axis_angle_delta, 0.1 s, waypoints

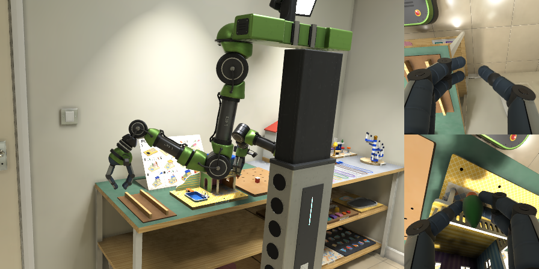R 387 -120 151, 7 7 -99, -49 87 2, 19, tips 0 -19 145, 12 18 147, -12 16 146. L 306 570 208, 0 0 -100, 17 99 0, 18, tips 0 18 146, 12 -17 147, -12 -17 147. Base. Camera -936 1049 680, 81 -56 -19, -56 -83 5

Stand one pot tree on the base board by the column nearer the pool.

right position: -0.5 7.9 -1.7; rotation: 0.91 0.13 0.40 0.7; gripper: 0.5; thumb: 0.0 1.0 -0.3; index: 0.0 -0.9 -0.3; middle: 0.0 -0.7 -0.2
left position: 0.0 0.0 0.0; rotation: 0.98 -0.18 0.00 0.1; gripper: 1.7; thumb: 0.0 0.0 0.0; index: 0.0 0.0 0.0; middle: 0.0 0.0 0.0
base: 0.0 0.0 0.0
